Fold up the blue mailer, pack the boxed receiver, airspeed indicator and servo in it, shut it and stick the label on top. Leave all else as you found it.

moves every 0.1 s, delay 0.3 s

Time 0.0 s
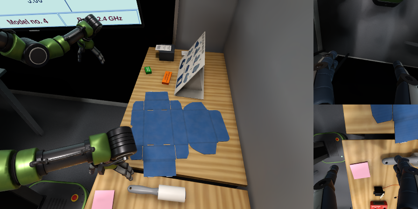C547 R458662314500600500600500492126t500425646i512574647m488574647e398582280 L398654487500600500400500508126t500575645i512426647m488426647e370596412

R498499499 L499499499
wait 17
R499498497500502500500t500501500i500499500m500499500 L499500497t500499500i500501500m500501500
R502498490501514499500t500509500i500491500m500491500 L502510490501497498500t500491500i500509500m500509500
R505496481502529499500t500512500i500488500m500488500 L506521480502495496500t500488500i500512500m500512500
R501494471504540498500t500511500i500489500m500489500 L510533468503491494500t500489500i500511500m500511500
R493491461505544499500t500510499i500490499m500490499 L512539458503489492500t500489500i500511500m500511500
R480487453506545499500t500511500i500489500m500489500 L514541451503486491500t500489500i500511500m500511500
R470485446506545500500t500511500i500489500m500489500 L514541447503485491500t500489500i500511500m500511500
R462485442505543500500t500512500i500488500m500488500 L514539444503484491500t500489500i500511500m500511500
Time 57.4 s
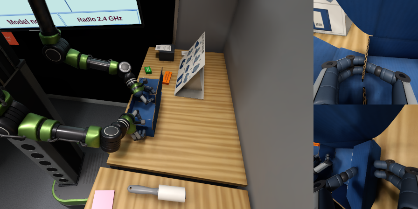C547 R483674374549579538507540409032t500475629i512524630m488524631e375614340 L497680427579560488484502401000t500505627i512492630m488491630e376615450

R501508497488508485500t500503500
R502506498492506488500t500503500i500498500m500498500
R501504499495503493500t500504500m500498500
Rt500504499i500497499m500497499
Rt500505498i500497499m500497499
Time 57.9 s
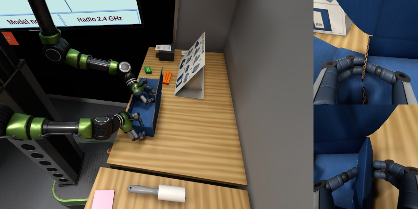C547 R484678373568573510498515401027t500478627i512522630m488523630e366613336 L497680427579560488484502401000t500505627i512492630m488491630e376615450

Rt500497502i500501501m500501501
Rt500497503
R501502499500500500500i500498502m500498502
R502502499500500498500t500499501i500496501m500496501
R502503499499501497500i500495500m500495500
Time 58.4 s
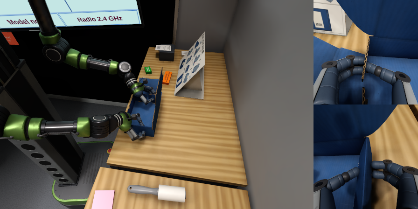C547 R484678373573569505497511401023t500480627i512520629m488520629e365612335 L497680427579560488484502401000t500505627i512492630m488491630e376615450

R502504498498502497500t500501499i500495500m500495500
R502505498497504498500i500495500m500495500
R502506498496504500500t500501500i500495500m500495500
R502507498495505500500i500495500m500495500
R502507498495505501500t500503499i500499499m500499499
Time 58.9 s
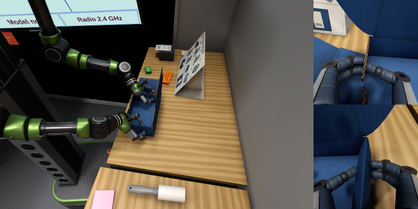C547 R485679372575567503496510401023t500476630i512516631m488516631e365612334 L497680427579560488484502401000t500505627i512492630m488491630e376615450

R502508498495505501500t500508496i500497498m500497498
R502509498496505501500t500513493i500494496m500494496
R502510498496505500500i500493496m500493496
R502510498496505499500t500511495i500494497m500494497
R502511498496505498500t500510496i500494498m500494498
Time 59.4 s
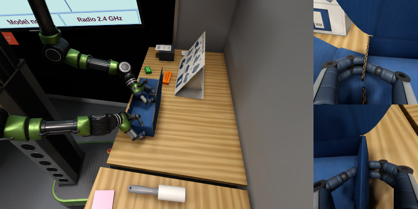C547 R485680371574567495490504401017t500477628i512511630m488512630e366612333 L497680427579560488484502401000t500505627i512492630m488491630e376615450

R502512499496504498500t500509496
R502512500496503498500t500508496i500495498m500495498
R503513500t500508497i500495499m500495499
R503514501
Rm500495498
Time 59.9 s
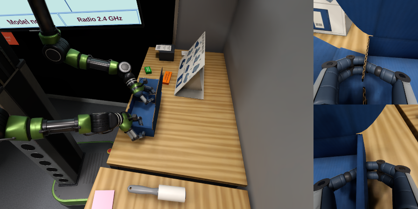C547 R485681370572569489485500401005t500484626i512507628m488507628e367613332 L497680427579560488484502401000t500505627i512492630m488491630e376615450

Rt500508496i500494498m500494498
R503514500
hold
hold
hold
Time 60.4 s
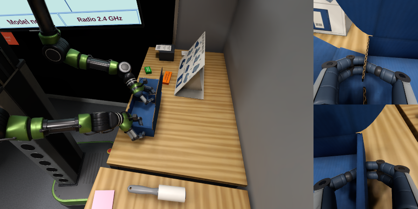C547 R484682370571570489485500401005t500485627i512507628m488507628e367613332 L497680427579560488484502401000t500505627i512492630m488491630e376615450

R503516502497502496500
R503517503497503496500t500507497i500495498m500495498
R503519503t500506497
R503520503
R503520503i500495499m500495499
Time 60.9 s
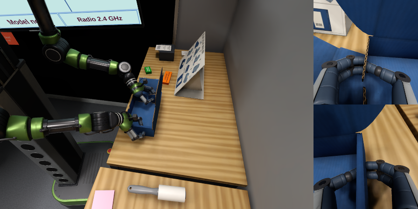C547 R484682370571570488484500401005t500485627i512506628m488507628e367613332 L497680427579560488484502401000t500505627i512492630m488491630e376615450

R503521502t500505498
Ri500495499
R503521502
hold
hold
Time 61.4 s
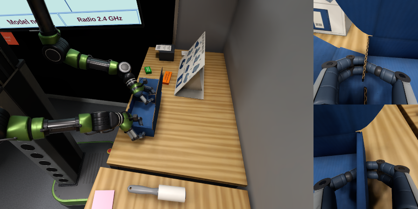C547 R484682370570571489484500401005t500485627i512507629m488507629e368613332 L497680426579560488484502401000t500505627i512492630m488491630e376615450

hold
R503517501496502494500i500495498m500495498
R503513500495503494500t500506497m500495497
R503509500494504494500
R503506500494505494500
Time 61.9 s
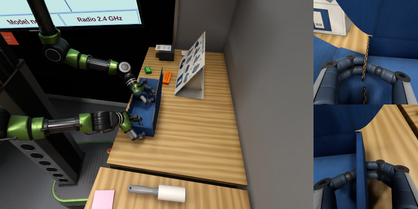C547 R484682370569571488483500401005t500485627i512507629m488507629e368613332 L497680426579560488484502401000t500505627i512492630m488491630e376615450

R503506500494506494500
R503506499493507495500
R503508499 L500507500
R504510498t500507497i500493497m500493497
R504513497
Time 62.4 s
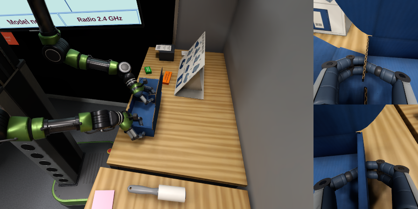C547 R484682370569570485482497402005t500485627i512507630m488507630e368613331 L497680426579560488484502401000t500505627i512492630m488491630e376615450

R504515497495505496500i500493496
R504517497t500507496
R504518497
R504519496
R504520496
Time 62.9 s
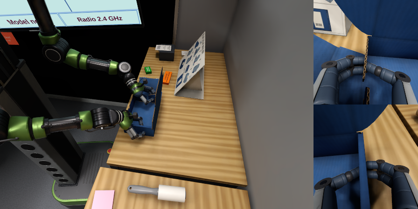C547 R484682371569570483481494402004t500486628i512507630m488507630e368613331 L497680426579560488484502401000t500505627i512491630m488491630e376615450

R504520496497506495500
hold
hold
hold
hold
